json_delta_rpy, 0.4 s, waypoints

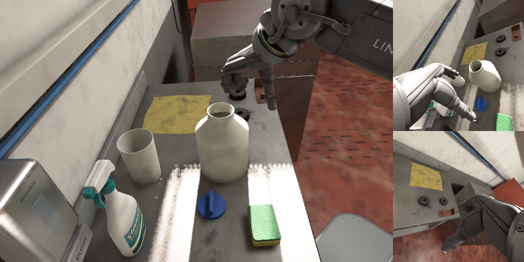R 405 68 334, 0 0 -100, 100 0 0, 81, tips 13 -10 103, 18 89 104, 3 90 105, -11 90 102, -24 88 86. L 317 469 351, 0 0 -100, -100 -1 0, 81, tips 13 11 103, 20 -89 104, 5 -90 105, -9 -33 57, -18 -32 51. Camera 55 791 622, 62 -45 -65, -65 -75 -11

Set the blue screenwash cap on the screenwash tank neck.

{"right": {"position": {"x": -0.1, "y": 1.0, "z": -0.6}}, "left": {"position": {"x": 36.3, "y": 48.9, "z": -154.9}, "rotation": {"roll": 0.4, "pitch": 0.0, "yaw": 3.0}, "thumb": {"thumb_x": -0.1, "thumb_y": -0.2, "thumb_z": 0.1}, "index": {"index_x": 0.1, "index_y": -0.1, "index_z": 0.0}, "middle": {"middle_x": -0.4, "middle_y": 0.0, "middle_z": 0.0}, "ring": {"ring_x": 0.0, "ring_y": -1.0, "ring_z": -0.8}, "little": {"little_x": 0.1, "little_y": 0.0, "little_z": -0.4}}}
